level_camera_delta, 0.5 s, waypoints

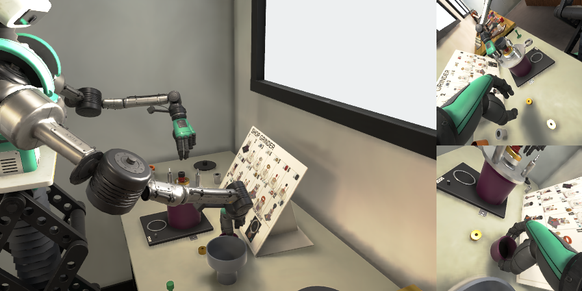R 16 610 848, 0 100 0, -11 0 99, 53, tips 15 12 124, 24 80 125, 6 80 125, -10 40 60, -21 39 55. L -153 484 1213, 0 100 -1, -38 1 93, 30, tips 15 -24 124, 24 -69 125, 6 -69 125, -10 -40 66, -21 -39 59. Base. Camera 651, -1 35 94, 100 2 0

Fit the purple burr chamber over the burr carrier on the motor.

R478438523500511500486t501515498i499493500m500492498r500502496l500501497 L500500500t500500500i500499500m500500500r500500500l500500500 B500500500
